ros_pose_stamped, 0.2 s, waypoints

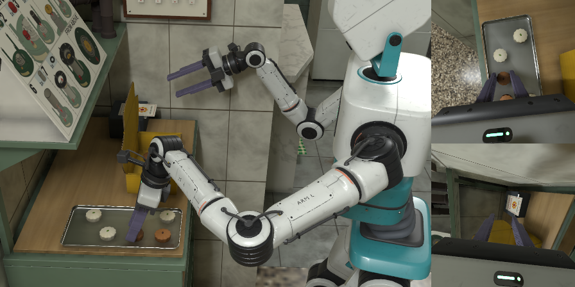R 641 -186 191, 88 23 -42, -41 -11 -91, 50. L 582 296 39, 33 9 -94, 26 -97 0, 39. Base. Camera 133 1212 964, 22 -81 -55, -96 -28 3
right_pose: {position: {x: 0.6412, y: -0.1860, z: 0.1913}, orientation: {x: -0.669, y: 0.513, z: -0.330, w: 0.424}}
right_gripper: {position: 0.0497}
left_pose: {position: {x: 0.5824, y: 0.2960, z: 0.0387}, orientation: {x: -0.976, y: -0.130, z: -0.172, w: 0.023}}
left_gripper: {position: 0.0385}
base: {forward: 0.0000, left: 0.0000, turn_left: 0.000}

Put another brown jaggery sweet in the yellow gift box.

right_pose: {position: {x: 0.6412, y: -0.1857, z: 0.1915}, orientation: {x: -0.670, y: 0.511, z: -0.330, w: 0.424}}
left_pose: {position: {x: 0.5828, y: 0.2961, z: 0.0704}, orientation: {x: -0.976, y: -0.127, z: -0.174, w: 0.022}}
left_gripper: {position: 0.0335}
base: {forward: -0.0007, left: 0.0000, turn_left: 0.000}
